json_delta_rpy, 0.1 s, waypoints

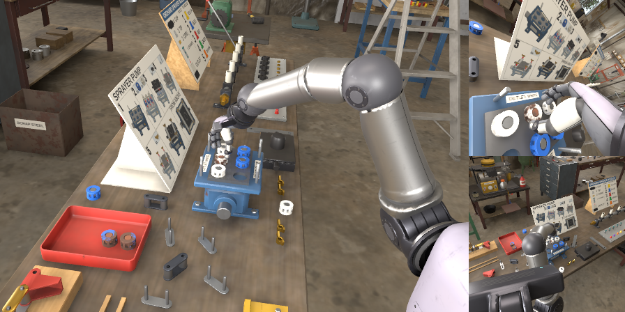R 347 -544 147, 0 0 -100, 28 -96 0, 43, tips 12 11 105, 20 66 105, 5 67 105, -8 33 56. Base. Camera 560 324 677, -23 -82 -52, -97 22 8

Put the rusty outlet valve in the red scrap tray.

{"arm": {"position": {"x": 0.0, "y": 0.0, "z": -24.0}, "rotation": {"roll": 0.0, "pitch": 0.4, "yaw": 0.0}, "grip": 0.47, "thumb": {"thumb_x": 0.0, "thumb_y": 4.0, "thumb_z": 0.0}, "index": {"index_x": 0.0, "index_y": -4.0, "index_z": 0.0}, "middle": {"middle_x": 0.0, "middle_y": -4.0, "middle_z": 0.0}, "ring": {"ring_x": 0.0, "ring_y": 0.0, "ring_z": -0.6}}, "base": {"forward": 0.7, "left": 0.6, "turn_left": 0.0}}
